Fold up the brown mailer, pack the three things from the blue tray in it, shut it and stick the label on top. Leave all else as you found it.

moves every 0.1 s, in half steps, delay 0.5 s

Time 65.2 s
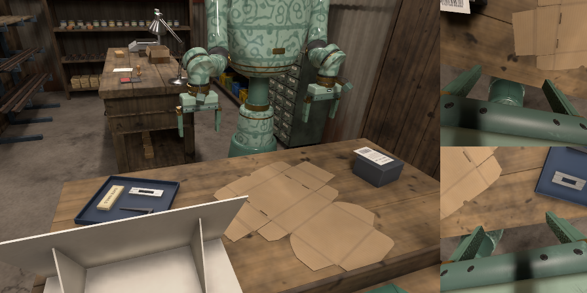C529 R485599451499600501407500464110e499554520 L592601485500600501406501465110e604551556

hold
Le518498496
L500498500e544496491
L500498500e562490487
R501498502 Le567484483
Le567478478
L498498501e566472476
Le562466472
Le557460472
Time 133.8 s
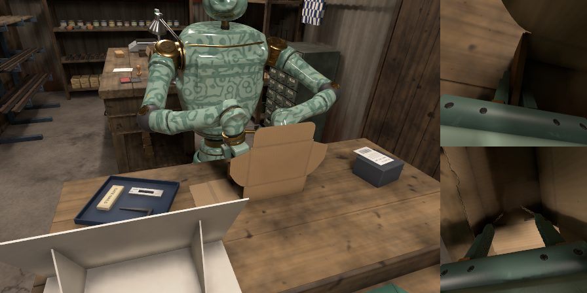C529 R519630437517598506533500406074e444592461 L569643448519579442405499469014e615587524

R435502492505582506460e443480506
R432514476504580505460e447486509
R426536454502576505465 L501508497497500499497
R423550438502574505500
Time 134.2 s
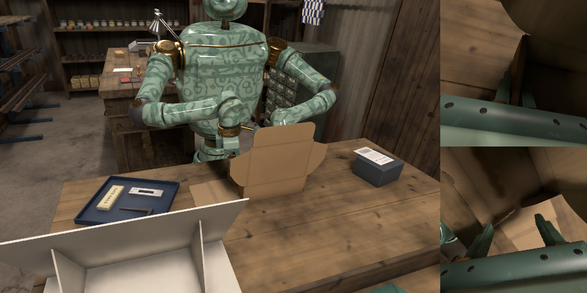C529 R511627440509600501496501400074e439585458 L570643448520578440405500468009e615587524

R425552431504574505500
R432556439504564505500 L502508499497498499500
R448562453502548504500
R467556471499530503500
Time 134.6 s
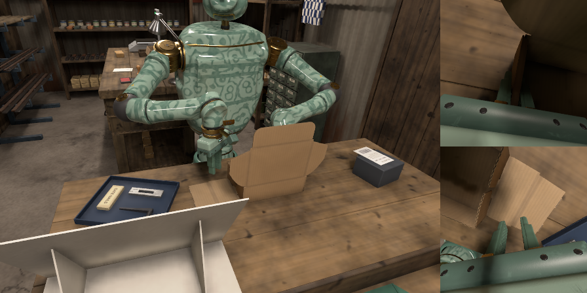C529 R496629437505600499440502420011e427582460 L570643448520578440405500468009e615587524

R488538488498514501500
R499522498
R500514500
R500514500
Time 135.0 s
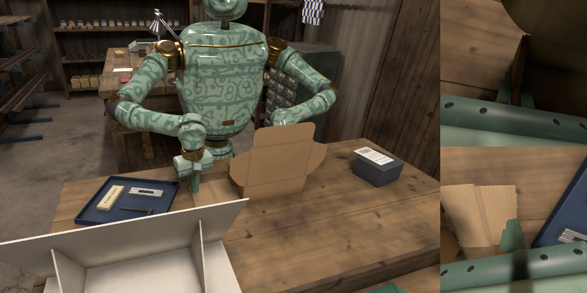C529 R481641423501600501409501459000e420583463 L570643448520578440405500468009e615587524

hold
hold
R502510504500500500500
R506506508
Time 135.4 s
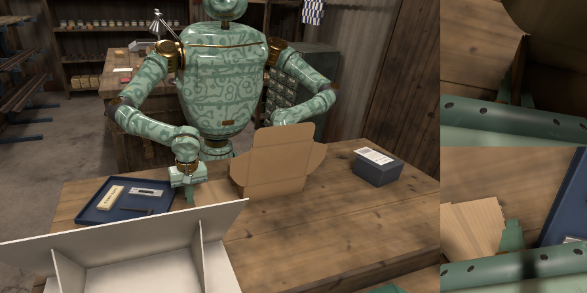C529 R478647421500600500405500468000e420586464 L570643448520578440405500468009e615587524

R509504509
R511504510502500499500
R510504507
hold
R506496504504498489500
R509488505508498479500
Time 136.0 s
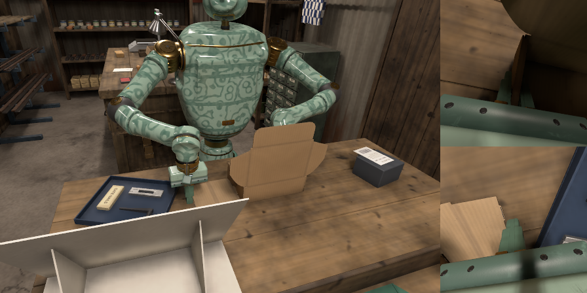C529 R478647421500600499405500469000e420586464 L570643448520578440405500468009e615587524

R508480503510500473500
R511474504510500469500
R516470506511500466500
R521468508512498464500
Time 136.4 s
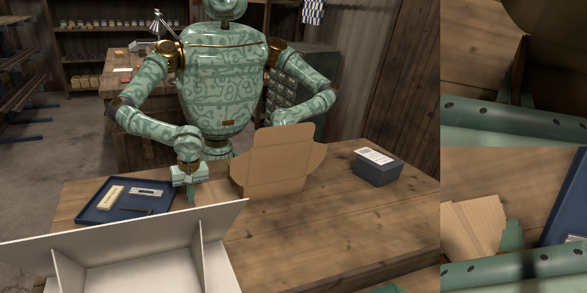C529 R479647422499600500405499469000e420586464 L570643448520578440405500468009e615587524

R528468509512498464500
R534474511511498466500
R542480514510500469500
R550488517511500471500
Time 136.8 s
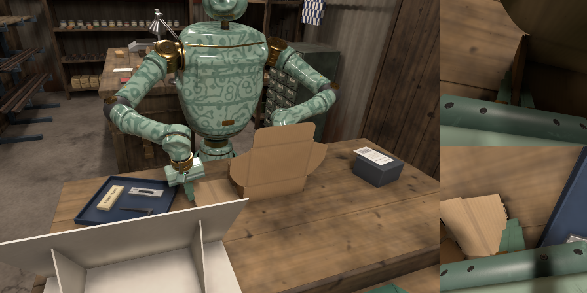C529 R480643422517598506406518470000e415586466 L570643448520578440405500468009e615587524

R550496512510498473500
R542504510507500477500
R528520505504500485500
R522534501
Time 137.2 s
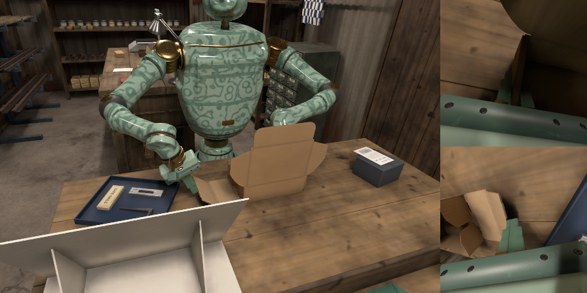C529 R483637423540591513414542472000e411586468 L570643448521578440405501468009e615587524

R515542493500500500500
R506540489499500503500
R501528493
hold
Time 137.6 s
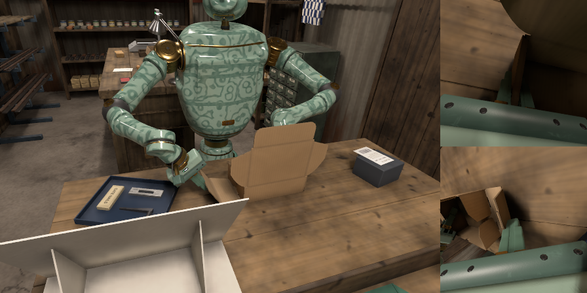C529 R492636425556581518423559475000e413590469 L570643448521578441405501468009e615587524

R500502500498500501500
hold
hold
R509476500490508498500
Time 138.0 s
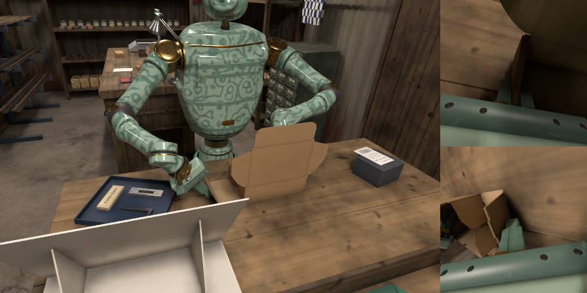C529 R495643424558579519425561475000e417594470 L570643448521578441405501467009e615587524

R521450503480516494524
R532444507474522492500
R537452509473522490540e472506521
R548472513472522491500
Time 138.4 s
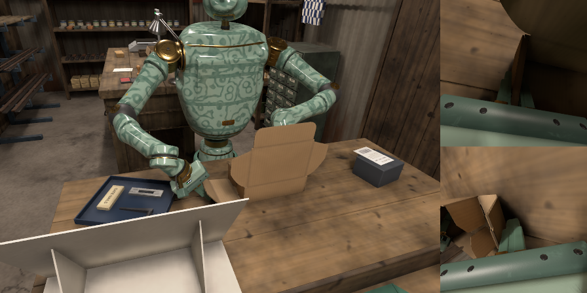C529 R495645424557580519424560475000e417594470 L570643448521578441405501468009e615587524

R551488514472522491510
R553494515473522493500
R553496515472520495504
R551496516473516504500
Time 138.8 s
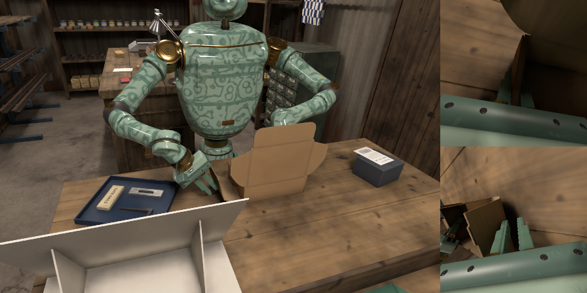C529 R498637424561579503424560475024e411593472 L570643448520578440405501468009e615587524

R549496515477510513500
R550502519482504524503
R539510513486502533503
R523512507489500538500
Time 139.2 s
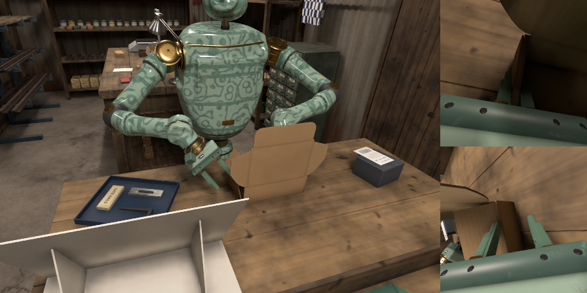C529 R508631427564573476424560475050e410598476 L570643448520578440405500468009e615587524

R511516504489500538500
R505522502491500537500
R502528499491498539495
R497534497493498538500
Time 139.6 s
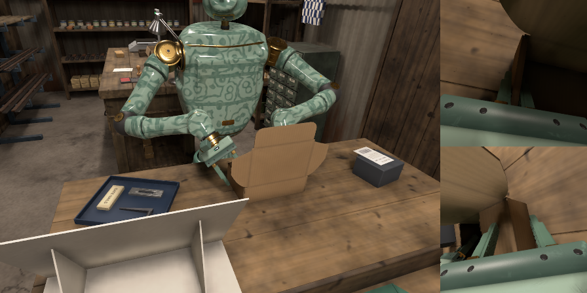C529 R518630430556571458417549472056e420604476 L570643448521578440405501468009e615587524

R492540497495500533488
R490542502498500521500
R489540505502500510500
R486526502
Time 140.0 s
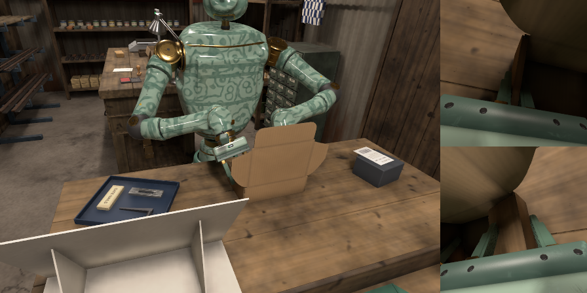C529 R521633431536580451408523470057e432605472 L570643448521578440405501468009e615587524

R486508498503500501484
R485500496
R483500492
R486500493
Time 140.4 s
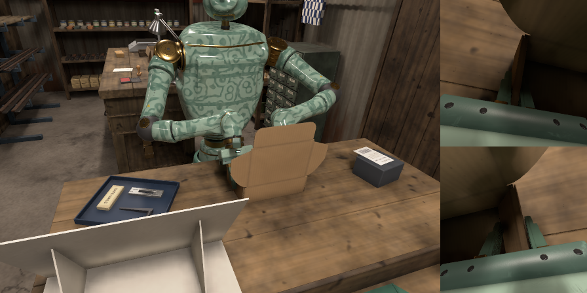C529 R520640431518584449405501468040e440606471 L570643448521578440405500468009e615587524

R490500493499502503483
R491500495
hold
hold
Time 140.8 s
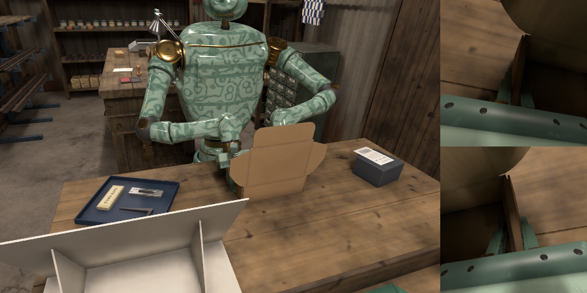C529 R518643432518585450405501468025e437606472 L569643447520578440405500468009e615587524

R499502498500500500497
hold
hold
hold
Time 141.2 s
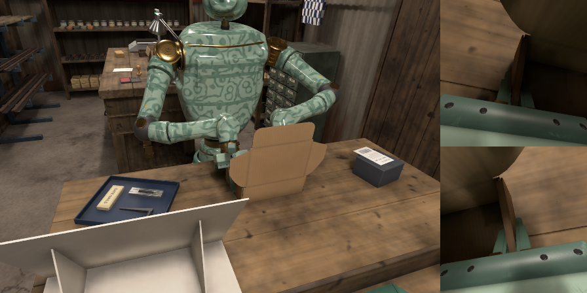C529 R516643431517585450405500469009e437606472 L569643447520578440405500468009e614587524

R500508496494500496500
R501516493489500494500
R502518490484500494508
R503522488480500494500
R501524488481500493500
R500526491487500495500
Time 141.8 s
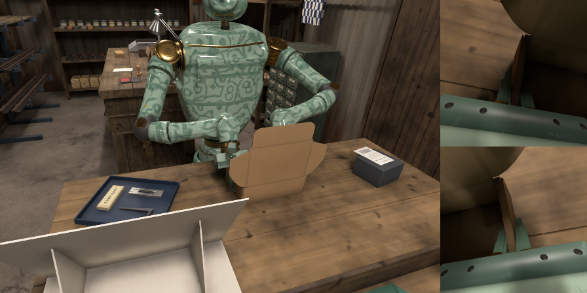C529 R516643431516585450405500469009e437606472 L569643447520578440405500468009e614587524

hold
hold
hold
R501528493489500496510
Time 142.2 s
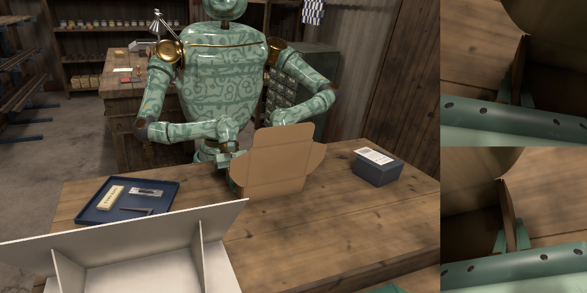C529 R517643430519580443405500468010e436607473 L569643448520578440405500468009e614587524

R501528493489500496505
hold
L503502501500500500517
R501516493 L498468514508500503500
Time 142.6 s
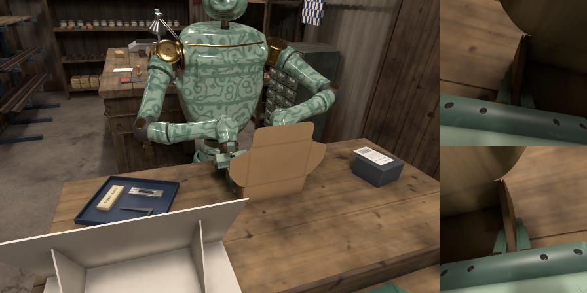C529 R517643430519580443405500468010e435607473 L569643448520578440405500468009e614587524

R498500496490500498512 L494426529516502506530e522452494
R494462511500500500500 L495406537523502507500e525434493
R487424530511500504530 L508410542525500506500e526434499
R475408538520500506500e503470477 L540422543512500503500e542444529
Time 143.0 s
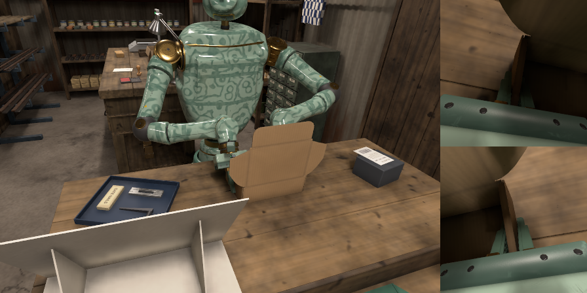C529 R517643430519580443405500468014e435607473 L569643448520578440405500468009e614587524

R460422532526504508500 L572434542500500500500
R430454510520508506500 L587440537493500499500
R402484492514512502500 L589444536492500497500
R387500484513514500500 L589442536491500495500
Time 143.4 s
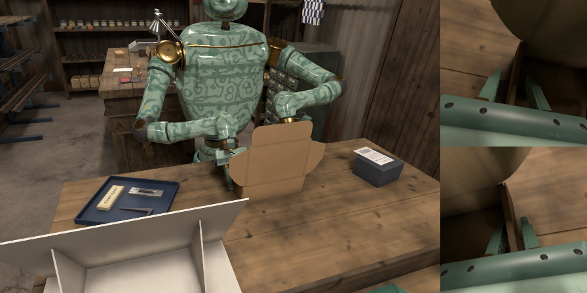C529 R516638431518581445405500468041e435607473 L569628454517585451405500468044e618579523

R386502482512516501500 L582446535491500495500
R387504484512516501500 L552468522
R387504484512516501500e414468533 L519490507497498499500
R386504482512514501500e422466536
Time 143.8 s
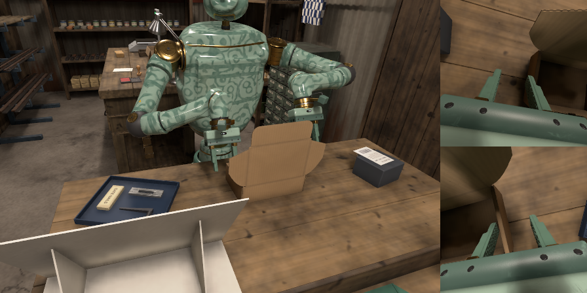C529 R504625436513590458404500472056e432600468 L584614462516585450405499469044e628570534

R388504481512514503500 L500500500
R389502483512514503500
R389502483512516501500
R388502481510516502500
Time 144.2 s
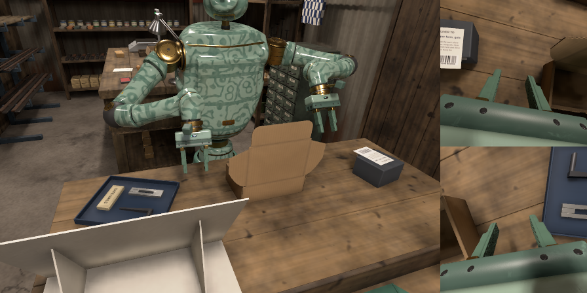C529 R480626432508593464401502483056e411594473 L597605468517582446405500469044e636564550

R388504481510514502500
R389502483512514501500
R389502483512516501500
R389502483512516501500
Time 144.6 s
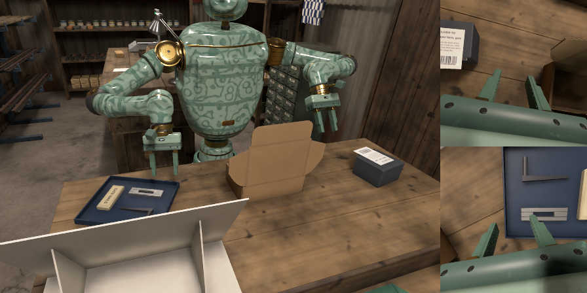C529 R456627428504596472400502494056e395585481 L598605468518582446405500468044e636564550

R398502483510514502500
R436500490505508502500
R477500497 L500500500
hold
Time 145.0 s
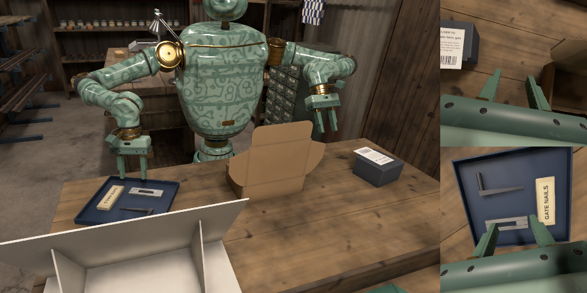C529 R432627425501598480400502505056e384573489 L597605467518582446405500468044e636564550

hold
hold
hold
R501500502 L499498503
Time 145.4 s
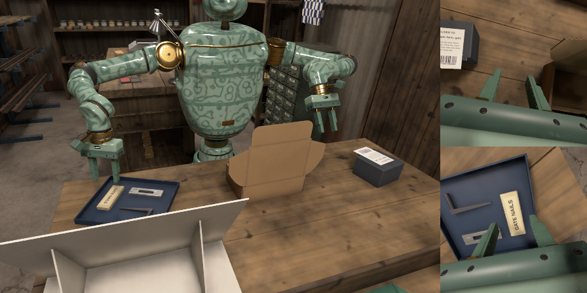C529 R414628422499599486401500513056e380566493 L597605467518582446405500468044e636564550

hold
hold
hold
R503530501500498500500
R505560502
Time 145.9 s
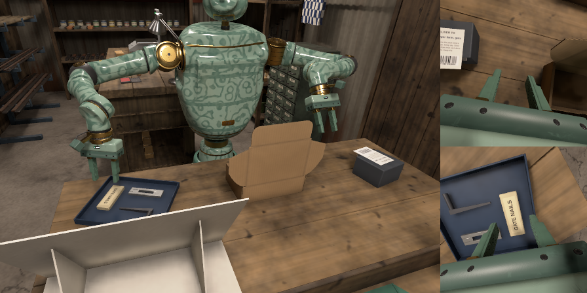C529 R414628422498599486401500513056e380565493 L597605467518582446405500468044e636564550

R503574501500498500500
R500570500
R501552502e508534503
R501530502
hold
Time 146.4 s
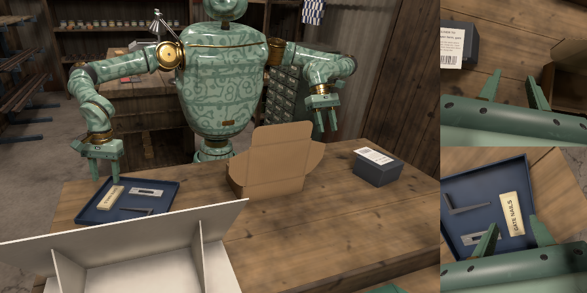C529 R415630422498599486401500513056e380566493 L597605468518582446405500468044e636564550

R500502500
hold
R500502500500500500497
hold
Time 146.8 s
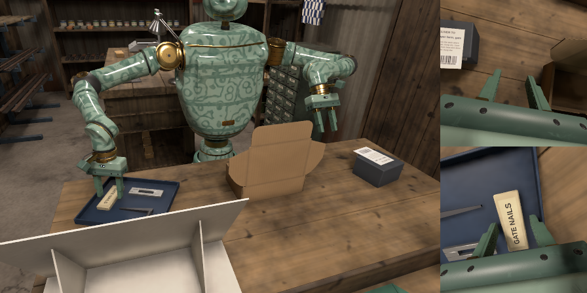C529 R415645422498599486401500512056e382574492 L597605468518582446405500468044e636564550

R500502500499500498497
hold
R500502500500500500497
hold
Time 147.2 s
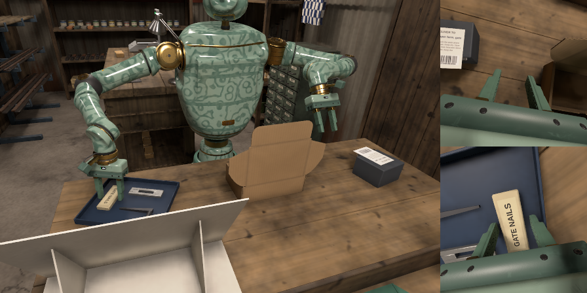C529 R415646422498599486401500512056e383575492 L597605468518582446405500468044e636564550

R500502500501500497497
hold
R502502499500500500497
hold
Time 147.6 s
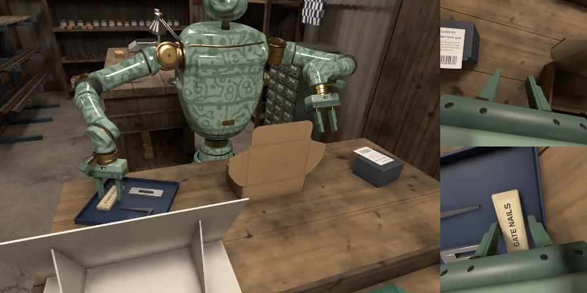C529 R415646422498599486401500512048e382575492 L597605468518582446405500468044e636564550

R502502499500500500497
hold
R500502500499500498497
hold
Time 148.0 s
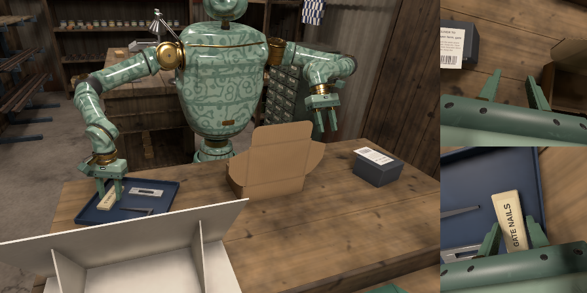C529 R415646422498599486401500512042e383575492 L597605468518582446405500468044e636564550

hold
hold
R507460506500498500500
R516420510500496500500
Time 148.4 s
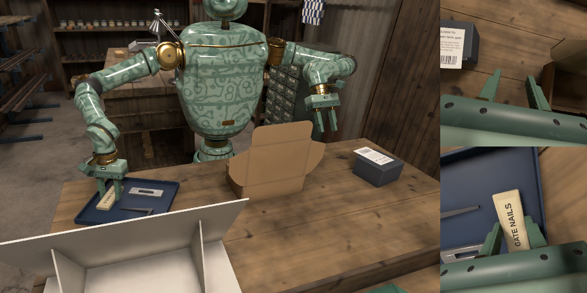C529 R415646422498599487401499512040e383576492 L597605468518582446405500468044e636564550

R533406515499494498500
R553422524499492498500
R577452524500490500500
R596480522500490500500
R606492520500490500500
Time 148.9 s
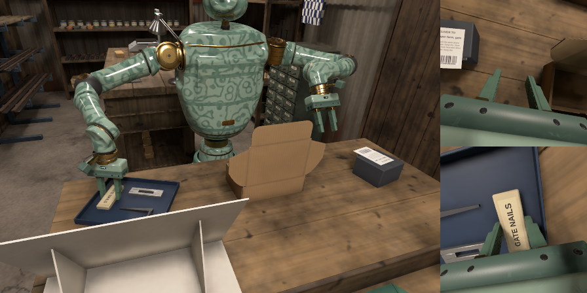C529 R415643423498599487401500511040e382574492 L597605468518582446405500468044e636564550

R606494520500490500500
R604494521500490500500
R605496522500490500500
R607496522500490500500
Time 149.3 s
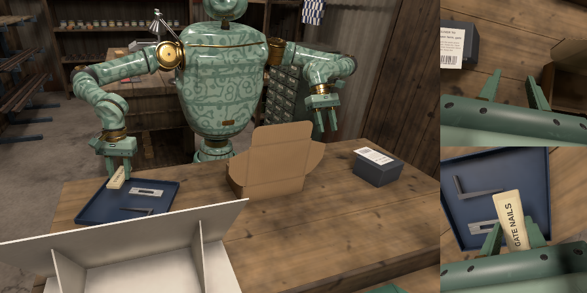C529 R426628427499599486400500506040e382569491 L597605468518582446405500468044e636564550

R606494520502490499500e573534453
R604494521501490497500e577530456
R604496521499490498500e578522458
R604496521500490500500e583516460
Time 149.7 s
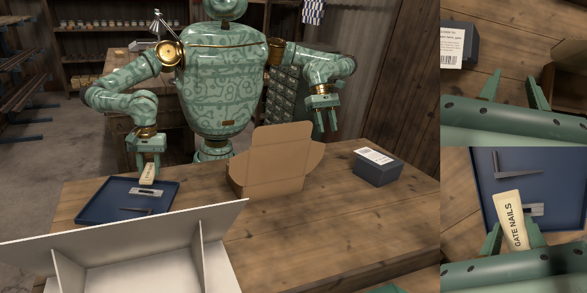C529 R449627431500599486400500499040e392581482 L597605468518582446405500468044e636564550

R606494520500490500500
R606494520499490498500
R604494521499490498500
R604496521502490499500e595506481
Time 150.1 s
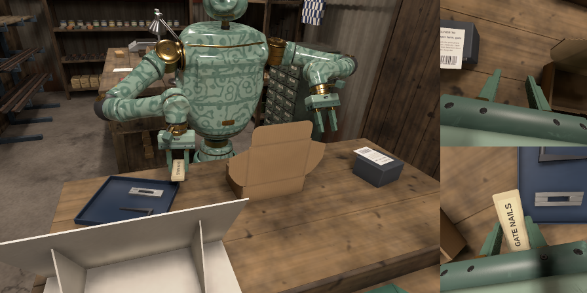C529 R472626435501599486400500491040e407588472 L597605468518582446405500468044e636564550

R604496521502490499500e600506487
R605496522499490498500e598504493
R604494521499490498500e598500499
R604494521499490498500e599498505
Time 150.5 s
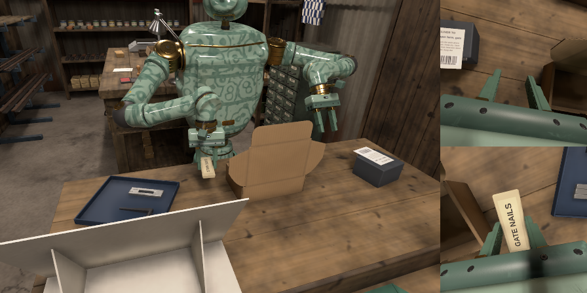C529 R494625438502599486401500484040e425590464 L597605468518582446405500468044e636564550

R604494521499490498500e601496513
R604496521499490498500e600494520
R601500520501490497500e597494528
R583530517
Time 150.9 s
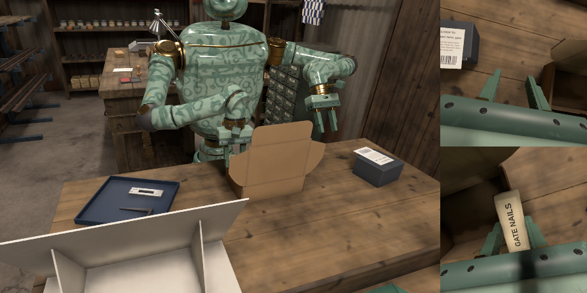C529 R517625443503599487403500477040e446591460 L597605468518582446405500468044e636564550

R558564511
R527592505
R507598501499500498500
R498572501
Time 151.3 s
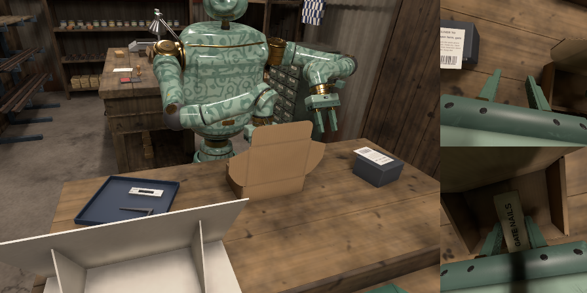C529 R540624447504599487405499470040e468589462 L597605468518582446405500468044e636564550

R496540500499500498512
R497518499
hold
hold
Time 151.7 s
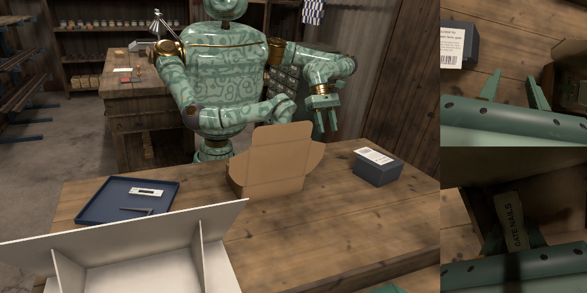C529 R553636449504599487406500467040e480594470 L597605468518582446405500468044e636564550

hold
hold
R496464500
R494420501
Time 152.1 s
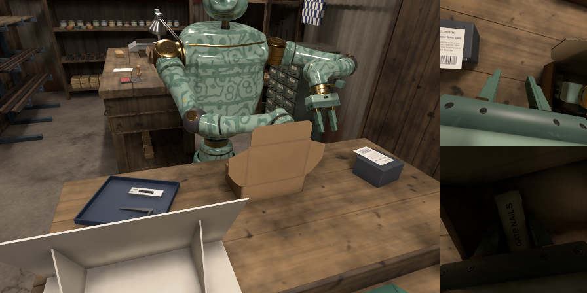C529 R553645449505599487406500467052e480598473 L597605468518582446405500468044e636564550

R485398507500500500500
R470406511500498500497
R441440501500488500500
R413478487501478502500
R397498481503472501500
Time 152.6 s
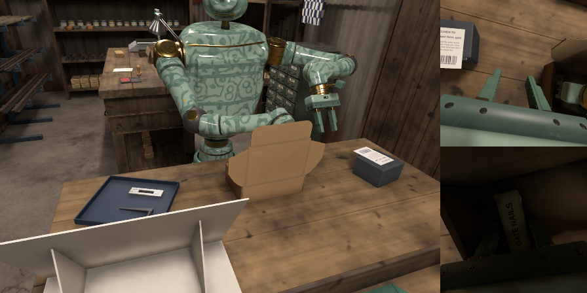C529 R553643449504599487406500467052e480597472 L597605468518582446405500468044e636564550

R394502480503470501500e399520487
R395504478501470502500e402522497
R395506478501470502500e402518503
R393504478501470502500e401514510
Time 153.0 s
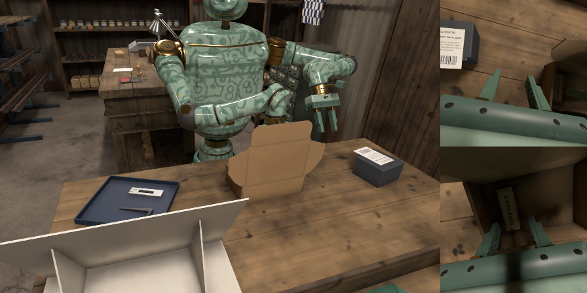C529 R547625450506599486407500464049e474591466 L598605468518582446405500468044e636564550

R393502478501470502500e402512516
R393504478500468500500e406510521
R393504478500468500500e409508526
R394504480499470503500e414504533
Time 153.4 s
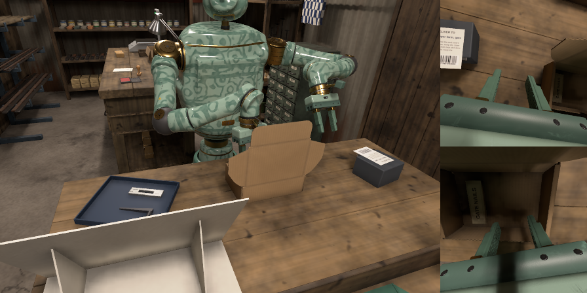C529 R526625446508599488417500445049e453595463 L597605468518582446405500468044e636564550

R396502479499470503500e419500535
R396502479500470500500e424498537
R396504479500470500500e430498539
R396504479499470503500e437494540
